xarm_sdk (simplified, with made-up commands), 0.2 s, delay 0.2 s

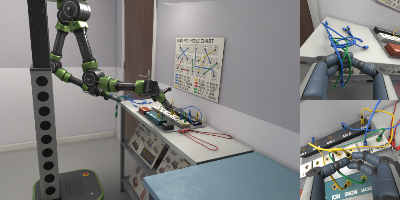R 580 -445 947, 69 0 -72, -21 -96 -20, 0, tips 0 -9 129, 12 11 131, -12 0 129. L 426 38 890, 90 -17 -40, -10 -98 19, 0, tips 0 3 129, 12 -2 131, -12 -3 130. Base. Camera -108 -1627 1334, 41 88 -24, 91 -41 3
right.set_servo_cartesian([580.1, -445.2, 946.8, -164.2, -41.3, -22.9])
right.set_gripper_position(0)
right.move_thumb(0.0, -9.2, 128.7)
right.move_index(11.5, 11.5, 131.1)
right.move_middle(-11.5, -0.3, 128.9)
left.set_servo_cartesian([426.5, 38.5, 890.3, 154.9, -63.6, 17.0])
left.set_gripper_position(0)
left.move_thumb(0.0, 3.5, 129.0)
left.move_index(11.5, -2.1, 130.7)
left.move_middle(-11.5, -2.6, 130.4)
base.move(0.0, 0.0, 0.0)

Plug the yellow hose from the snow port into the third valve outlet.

right.set_servo_cartesian([579.2, -443.1, 933.0, -162.7, -41.2, -24.9])
right.move_thumb(0.0, -5.1, 125.9)
right.move_index(11.5, 5.5, 127.3)
right.move_middle(-11.5, -1.3, 128.0)
left.set_servo_cartesian([426.7, 38.3, 890.3, 154.8, -63.5, 17.1])
left.move_thumb(0.0, -2.7, 124.9)
left.move_index(11.5, 3.3, 127.3)
left.move_middle(-11.5, 2.7, 127.9)
base.move(-0.1, 0.0, 0.0)
